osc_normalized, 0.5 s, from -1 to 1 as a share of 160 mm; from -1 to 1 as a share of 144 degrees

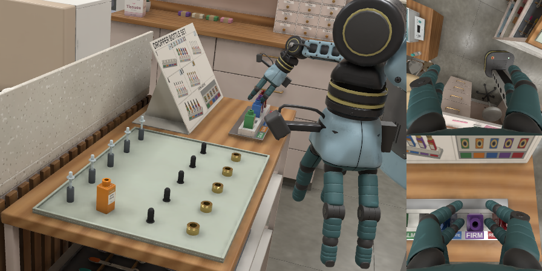R 222 -759 937, 47 -17 -87, -33 -94 0, 38, tips 19 -27 131, 19 27 131, -19 27 131, -19 -27 131. L 357 403 1162, 0 0 -100, 0 -100 0, 112, tips 19 66 131, 19 -66 131, -19 -66 131, -19 66 131. Base. Camera 564 903 1459, -10 -92 -38, -99 6 10

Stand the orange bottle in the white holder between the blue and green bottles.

[0.167, 0.258, 0.298, 0.000, 0.000, 0.000, 0.32, 0.000, 0.000, 0.000, 0.000, 0.000, 0.000, 0.000, 0.000, 0.000, 0.000, 0.000, 0.000, 0.001, -0.002, 0.000, 0.000, 0.000, 0.000, -1.00, 0.000, 0.000, 0.000, 0.000, 0.000, 0.000, 0.000, 0.000, 0.000, 0.000, 0.000, 0.000, 0.000, 0.000, 0.000]
